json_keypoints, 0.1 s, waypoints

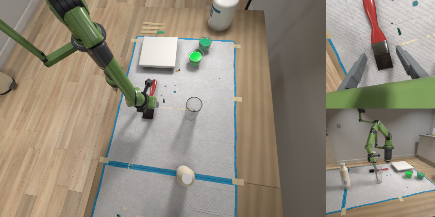R 414 39 802, -19 18 -97, 71 70 0, 78. Camera 692 -13 1466, -30 13 -94, 60 80 -8
{"arm": {"points": [436.3, 17.4, 917.4, 379.2, 4.9, 801.7, 449.0, 74.0, 801.4]}}

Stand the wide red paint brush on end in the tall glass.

{"arm": {"points": [434.4, 19.3, 892.8, 380.8, 9.3, 776.9, 443.8, 72.6, 776.7]}}
